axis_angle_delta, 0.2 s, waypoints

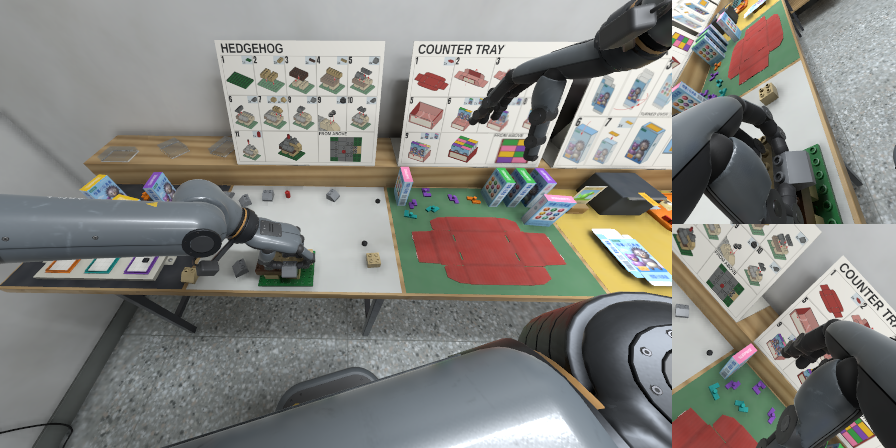R 399 -376 306, 0 0 -100, 100 1 0, 96, tips 17 -13 122, 29 106 123, 6 107 125, -18 107 121. L 385 20 54, -2 -2 -100, 3 100 -2, 14, tips 17 -25 108, 26 -66 109, 6 -45 63, -14 -43 56. Head -14 51. Camera 123 -18 498, 62 -16 -77, -24 -97 0

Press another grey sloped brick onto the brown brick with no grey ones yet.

right position: 0.1 -0.1 -0.1; rotation: 0.57 0.73 -0.38 0.1; thumb: 0.0 0.0 0.0
left position: 0.1 0.0 -0.7; rotation: 0.25 0.97 0.01 1.0; gripper: 0.0; thumb: 0.3 -1.7 -0.7; index: -0.1 1.6 -0.9; middle: 0.0 0.0 0.0; ring: 0.0 0.0 0.0
